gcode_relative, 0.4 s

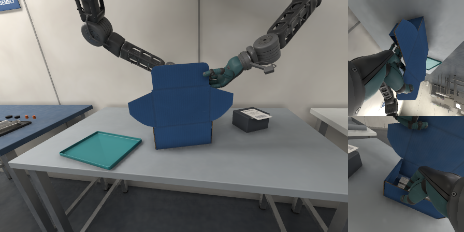R -16 70 89, 4 26 -96, 99 -12 1, 5, tips 15 32 125, 16 60 126, 6 43 74, -10 40 66. L 136 87 263, 4 -100 0, 67 2 74, 29, tips 15 -16 124, 15 -77 125, 6 -43 74, -10 -40 66. Base. Camera 672 -141 366, -91 19 -37, 23 97 -6

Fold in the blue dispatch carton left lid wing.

T1 G91 G1 X0.2 Y-0.3 Z-0.3 A0.0 B0.0 C0.0 S0.0
T1 M100 (thumb) 0.9 7.9 -0.9
T1 M100 (index) 1.2 -5.7 -0.8
T2 G91 G1 X-1.6 Y-5.6 Z4.3 A0.1 B-13.6 C-0.1 S28.6
